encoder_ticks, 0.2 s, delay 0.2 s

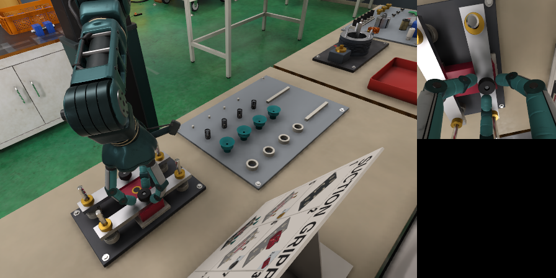R joints 38 43 36 4 -112 6, 449 -280 921, 9 -6 -99, 71 -69 11, 34, tips 0 -26 152, 22 13 152, -22 13 152. Torso joints 835. Base. Camera 791 -424 1350, -53 53 -66, 74 67 -6
2483,2535,2457,2098,769,2118,34,0,-26,152,22,13,152,-22,13,152,835,0,0,2048

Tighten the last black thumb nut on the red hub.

2483,2536,2456,2098,770,2118,26,0,-22,152,18,11,152,-18,11,152,835,0,0,2048
